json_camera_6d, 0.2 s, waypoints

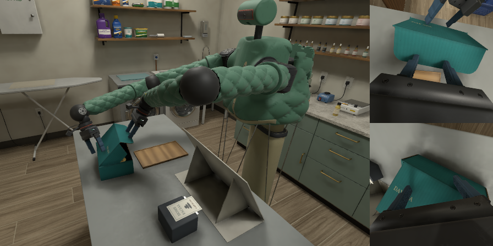R -448 140 1073, 38 92 14, -73 20 66, 103. L -290 52 1093, -54 83 14, -41 -41 82, 60. Base. Camera 715, 3 -90 -44
{"right": {"position": [-0.448, 0.140, 1.073], "rotation": [-0.577, 0.348, -0.739, -0.725, 0.198, 0.659], "gripper": 0.103}, "left": {"position": [-0.290, 0.052, 1.093], "rotation": [-0.736, -0.382, -0.559, -0.409, -0.408, 0.817], "gripper": 0.060}, "base": [0.000, 0.000, 0.000]}

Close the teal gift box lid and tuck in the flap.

{"right": {"position": [-0.443, 0.141, 1.077], "rotation": [-0.578, 0.347, -0.739, -0.726, 0.194, 0.659], "gripper": 0.103}, "left": {"position": [-0.290, 0.051, 1.093], "rotation": [-0.736, -0.382, -0.559, -0.409, -0.406, 0.817], "gripper": 0.060}, "base": [0.000, 0.000, 0.000]}
